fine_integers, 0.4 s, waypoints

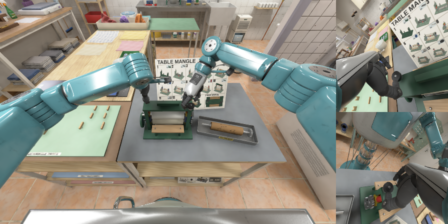R 482 -98 205, 0 1 -100, -70 71 1, 27, tips 16 17 107, 16 76 108, 6 43 74. L 523 100 214, 0 0 -100, -94 -33 0, 28, tips 16 -17 107, 16 -76 108, 6 -44 74. Base. Head 0 50. Camera 116 0 594, 64 0 -77, 0 -100 0
48212,-9763,20528,11941,-29039,-130,2723,1610,1739,10673,1646,7580,10771,637,4344,7434,52344,10036,21400,-25633,18159,-85,2803,1642,-1707,10674,1631,-7640,10778,640,-4380,7437,0,0,0,-13,8737

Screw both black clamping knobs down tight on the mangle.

48225,-9705,19090,11905,-29060,-80,2782,1597,1693,10673,1638,7608,10778,637,4348,7488,52289,10128,19394,-27150,15731,85,2790,1652,-1680,10672,1623,-7555,10701,640,-4397,7418,11,4,2,-26,8736
